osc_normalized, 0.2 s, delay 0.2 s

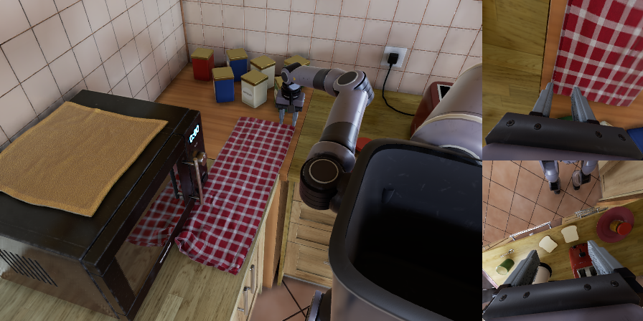R 374 -124 401, 0 0 -100, 0 100 0, 94. L 531 486 57, 9 3 -100, -18 98 2, 36. Camera -461 181 844, 64 33 -69, 44 -90 -2

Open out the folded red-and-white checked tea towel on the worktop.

[0.000, 0.000, 0.000, 0.000, 0.000, 0.000, -1.00, 0.018, 0.002, -0.002, 0.004, 0.001, -0.017, 0.22]
